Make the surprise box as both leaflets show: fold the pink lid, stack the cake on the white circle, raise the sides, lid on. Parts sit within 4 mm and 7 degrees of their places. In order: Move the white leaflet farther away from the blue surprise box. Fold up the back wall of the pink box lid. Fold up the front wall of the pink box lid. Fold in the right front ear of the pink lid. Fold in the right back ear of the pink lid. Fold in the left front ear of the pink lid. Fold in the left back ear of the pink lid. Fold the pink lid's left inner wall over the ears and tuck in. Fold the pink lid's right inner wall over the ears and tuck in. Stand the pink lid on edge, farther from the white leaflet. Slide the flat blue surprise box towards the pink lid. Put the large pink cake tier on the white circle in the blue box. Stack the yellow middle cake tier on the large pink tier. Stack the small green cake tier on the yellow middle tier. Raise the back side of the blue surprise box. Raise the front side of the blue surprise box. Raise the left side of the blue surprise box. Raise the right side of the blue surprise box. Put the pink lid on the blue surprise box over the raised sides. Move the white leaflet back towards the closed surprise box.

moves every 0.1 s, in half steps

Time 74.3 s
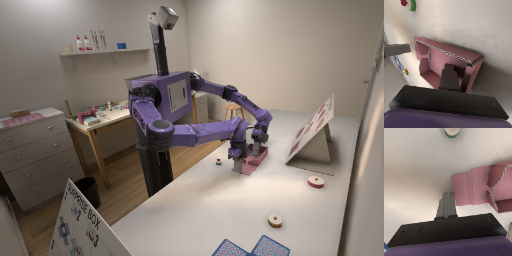C522 R541636435500600500563500577000e468566399 L570638471464576446553564555000e557575574

hold
hold
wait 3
R504502498
hold
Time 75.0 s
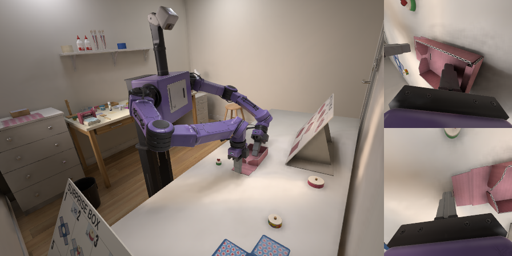C522 R541636435500600500563500577000e467567398 L570639471464576446553565555000e556575574

hold
hold
R504512498
R504520498
R504524498
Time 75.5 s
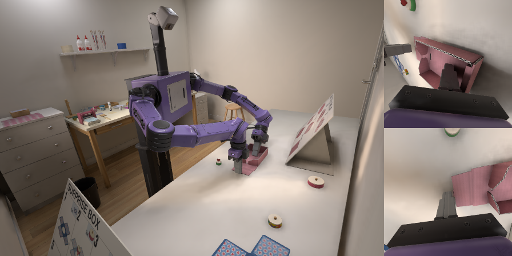C522 R541637435500600500563501577000e468567399 L570639471464576446553565555000e556575574

R504520498
R504516498
R504512500
R506508504
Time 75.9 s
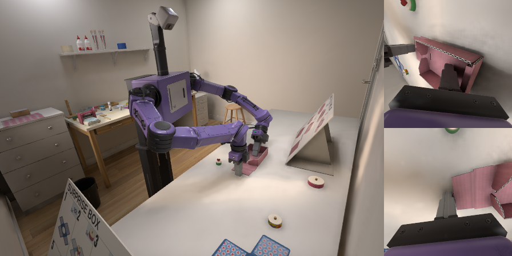C522 R541640435500600500563501577000e468568399 L570639471464576446553565555000e556575574

R508504507
R508504507
R508502507
R507498505
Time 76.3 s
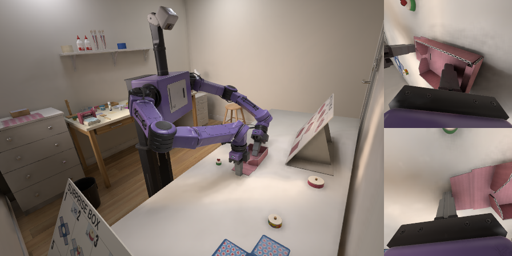C522 R542640436499600499563501577000e469568400 L570639471464576446553564555000e556575574

R507494505502500499500
R507488505508500494500
R507484505514500488500e471506487
R508482507522500482500
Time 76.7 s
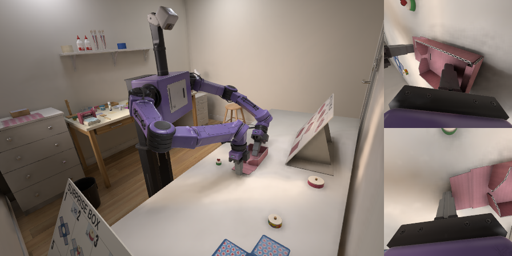C522 R542639436502600502563497577000e467568399 L570639471464576446553564555000e557575574

R509480509529500477500
R510478511534500474500
R511474513537500471500
R512474514537500471500
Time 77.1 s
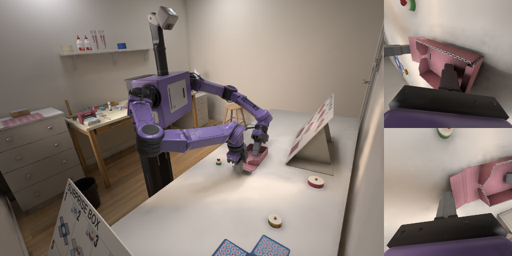C522 R543635437516597519561475575000e458569395 L571639471464576446553564555000e557575574

R512472514538500470500e440510487
R513470518538500470500e447516493
R517468521537500471500e455514495
R521468525526500480500
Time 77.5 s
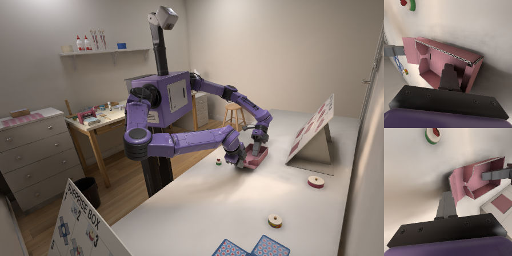C522 R545631439530588537556452568000e448571393 L571639471464576446553564555000e556575574

R525470528
R533480535
R537494542
R537508542500500500500
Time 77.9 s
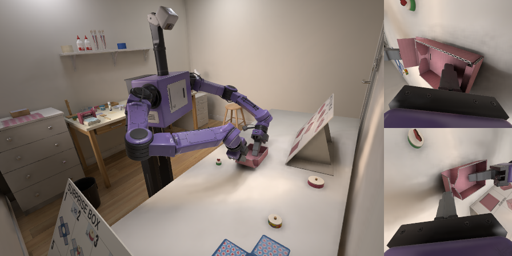C522 R549626445536582544552443563000e451571394 L571639471464576446553564555000e556575574

R530516534
R507526505
R483534475e477512498
R466552454e457514495
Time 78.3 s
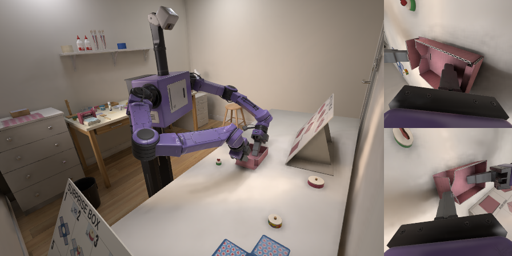C522 R552629448536582544552443564000e454573395 L571639471464576446553565555000e556575574

R465562453
R482556473
R501530497
R513498513
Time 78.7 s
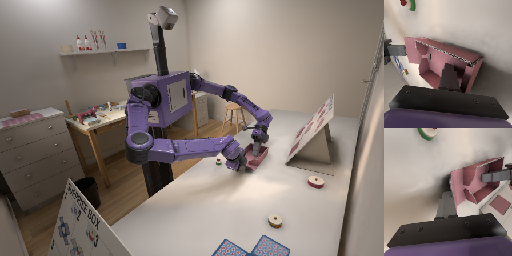C522 R547638442536582545552443563000e449575395 L571639471464576446553564555000e556575574

R516476519
R521464523
R526462530
R531466536e530500507
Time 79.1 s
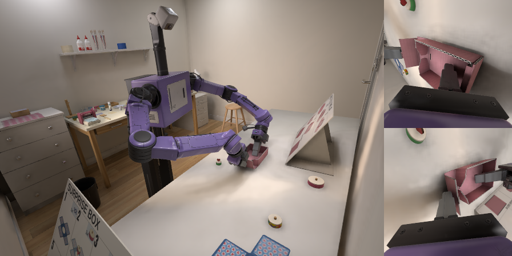C522 R550633446536582544552443564000e452573395 L571639471464576446553564555000e556575574

R530472534e530504510
R524480526 Le496512500
hold
hold
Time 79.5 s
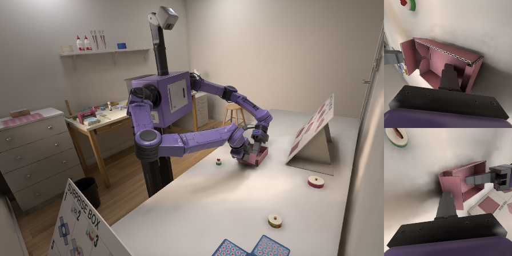C522 R554629450536582544552443564000e457574397 L571639471464576446553564555000e556576574

hold
hold
hold
hold
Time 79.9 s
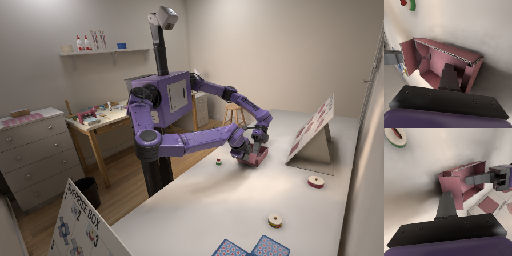C522 R554629450536582544552443564000e457574397 L571639471464576446553564555000e556576574

R499510498512500492500
R497518499521500483522
R502522504524502481500
R508520512519502484540
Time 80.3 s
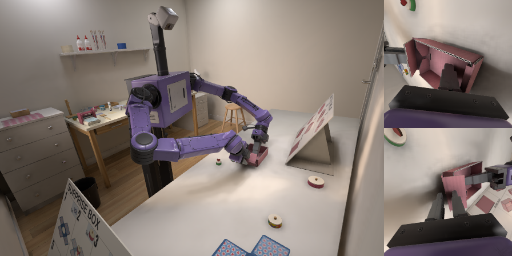C522 R554631451543574552547433557036e452576396 L571639471464576446553564555000e556576574

R520512521511500490519
R526506530504500496504
R528502533502500499500
R526502530
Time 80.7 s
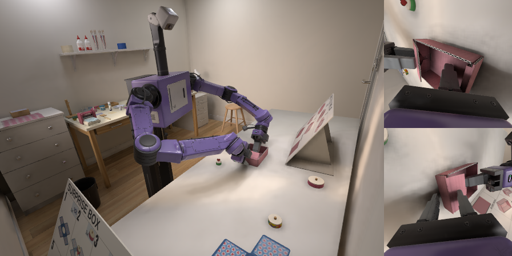C522 R558632455545571555545429554044e454579398 L571639471464576446553564555000e556576574

R519502520496500504500
R512504510489500510497e529498508
R506506504482500513500e530492507
R504506503481500516500
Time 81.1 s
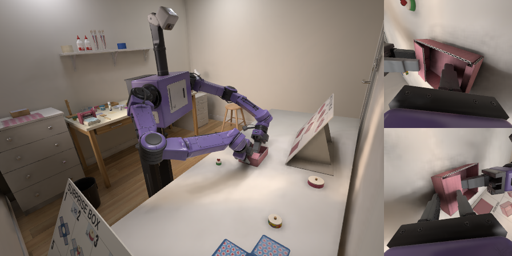C522 R559632457541576550548435559041e459578399 L571639471464576446553564555000e556576574

R503506501479500517500
R503508501479500517500
R503508501479500517500
R502508499479500517496
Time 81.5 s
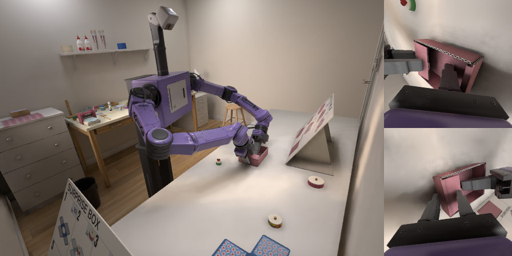C522 R559633458533585540554448566040e465575400 L571639471464576446553564555000e556576574

R502506499479500517500
R502506499479500517500e537488515
R502508499479500517500
R502508499479500517500
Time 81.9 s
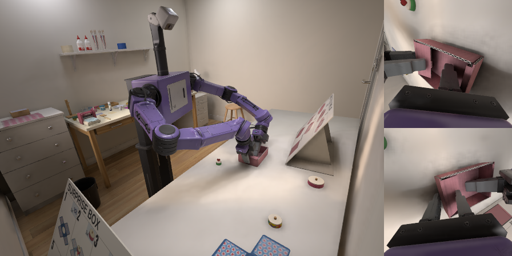C522 R559634458526591531558460571037e471573403 L571639471464576446553564555000e556576574

R502508499479500517500
R502508499479500517496
R502508499481500516500
R501508497479500517500
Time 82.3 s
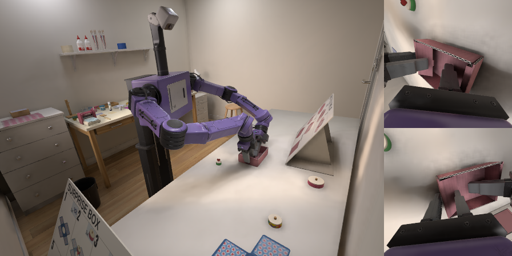C522 R559634458516597519562475575034e478570406 L571639471464576445553565555000e556576574

R501508497479500520500e542488530
R501508497475500521497e545490536
R501510497473500522500e546486539
R500510496471500523497e548482543
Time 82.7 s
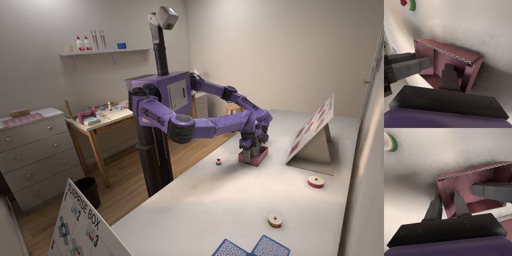C522 R559635458504600505563494577028e485568411 L571639471464576445553565555000e556576574

R497510495470500526500e552480550
R496508493469500527495e553482556
R496506493475500521500
R496504493487500511490
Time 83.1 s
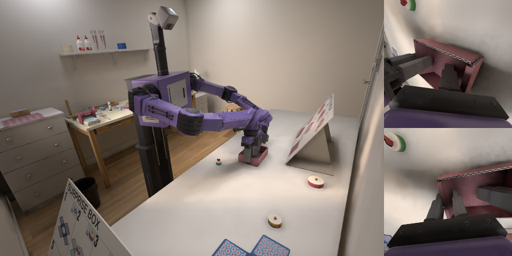C522 R559636457492599489563514577025e494564420 L571639471464576445553565555000e556576574

R496502491505500497490
R494500487516502487490
R494498487515502490490
R496496491509502496491
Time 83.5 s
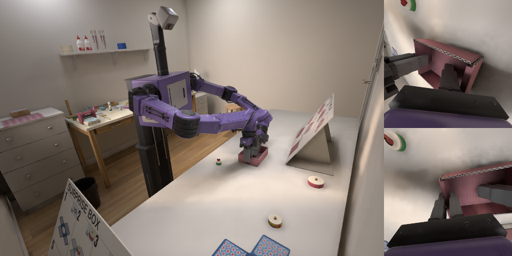C522 R558635456497600496563505577010e490565415 L570639471464576445553565555000e556576574

R499494494 L499514503502500499500
R501492497
R501496497
R501502497
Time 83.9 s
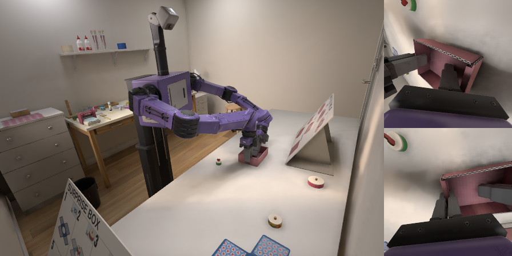C522 R557635456497600497564505577010e489564414 L570638471464575445553565555000e556576575

R501508497500500500500
R500512496e498510501
R500514496e498512501
R499518494e499516503
